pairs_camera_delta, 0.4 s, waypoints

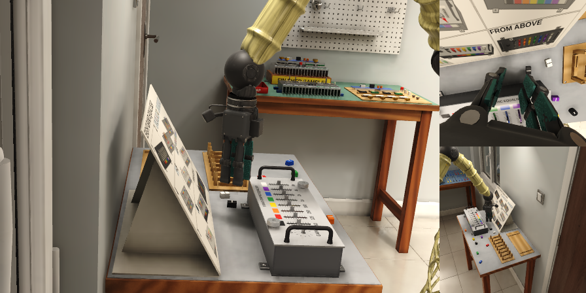R 36 59 1345, -7 96 27, 38 -22 90, 38. Camera 517, 7 -96 -28

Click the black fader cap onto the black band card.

position x=-16 y=+18 z=+48 rotation rx=+1.8 ry=-20.3 rz=-5.8
